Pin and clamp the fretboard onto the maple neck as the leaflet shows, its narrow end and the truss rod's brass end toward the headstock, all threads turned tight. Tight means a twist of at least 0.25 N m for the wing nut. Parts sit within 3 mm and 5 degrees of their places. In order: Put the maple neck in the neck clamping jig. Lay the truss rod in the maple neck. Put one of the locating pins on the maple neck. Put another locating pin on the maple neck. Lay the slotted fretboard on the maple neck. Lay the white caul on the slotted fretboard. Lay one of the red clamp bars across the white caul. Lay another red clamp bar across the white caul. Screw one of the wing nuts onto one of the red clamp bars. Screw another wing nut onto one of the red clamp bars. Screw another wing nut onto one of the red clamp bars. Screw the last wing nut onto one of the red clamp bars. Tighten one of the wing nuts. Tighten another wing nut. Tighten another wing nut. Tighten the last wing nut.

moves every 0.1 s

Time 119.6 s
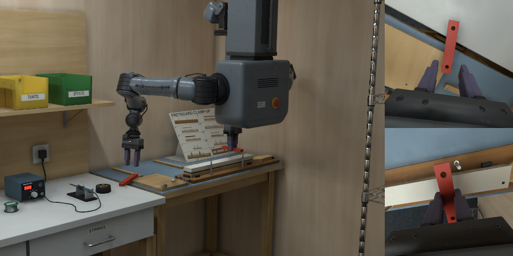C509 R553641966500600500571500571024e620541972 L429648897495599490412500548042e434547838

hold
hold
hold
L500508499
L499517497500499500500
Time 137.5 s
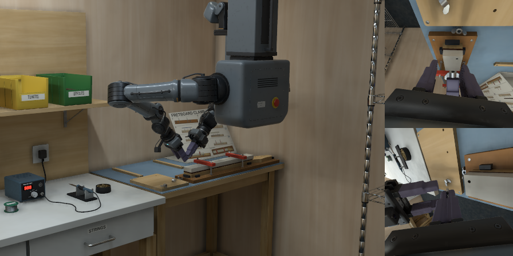C509 R496638910452573451553568551003e592560974 L490641900544583534449493586045e427555813

R522497524505500494500 L487519476492531527500e507470543
R528497532508500492500 L484519474491532529500
R533496537509500491500 L484518475491531528500
R535495540509500490500e522477500 L486514480492528525500
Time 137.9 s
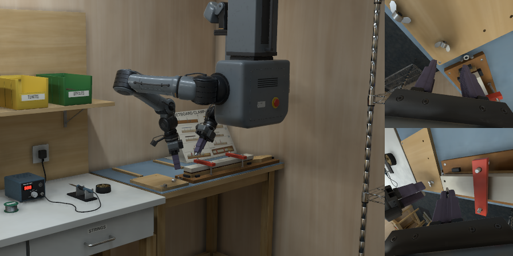C509 R509636925461583460560556557003e601553975 L483648889516598507497493600048e432543832

R537496541510499490500e521479499 L489511485494521519500
R537496541510499490500e520481498 L492507490496514513500
R537497541510500490500 L496503495498507507500
R537499542510500490500 L499501498
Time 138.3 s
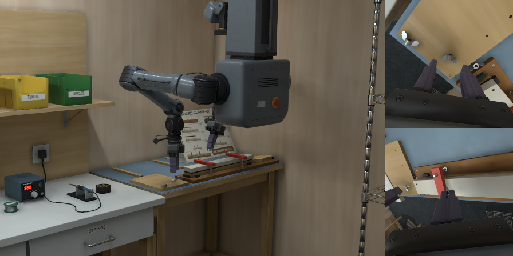C509 R525635943474593474566537565003e611545974 L480651886500600501515499599048e437540842

R537502542510500490500
R537504542510500489500
R537505542510500489500
R536504541510499490500e508495497
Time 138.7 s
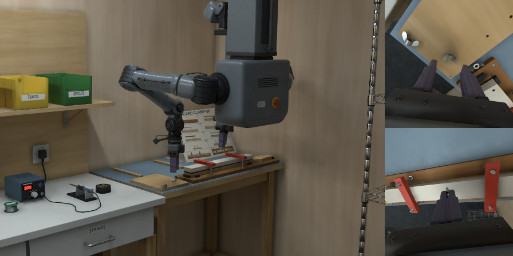C509 R541637962488599488570517569003e617543973 L480651886500600501515499599048e437540843

R534504539509499491500e507495497
R530503535508500492500e507496498
R523502526507500494500
R515502517505500495500
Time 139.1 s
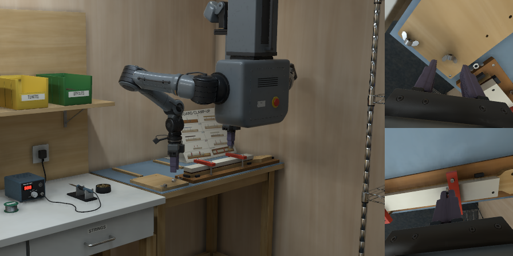C509 R552638975498600499571502570003e621541972 L480651886500600501515499599048e437540843

R507502508
hold
hold
R500500500
R499500501
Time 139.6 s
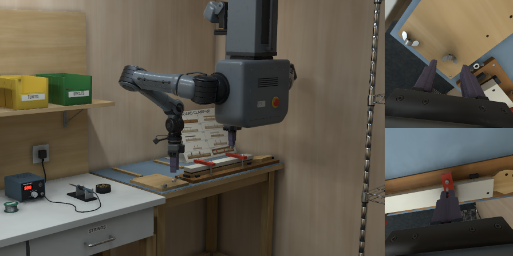C509 R553638977500600500571500570003e621541972 L480651886500600500515500599048e437540843

R495504504
R492508507
R493510507
R496510504
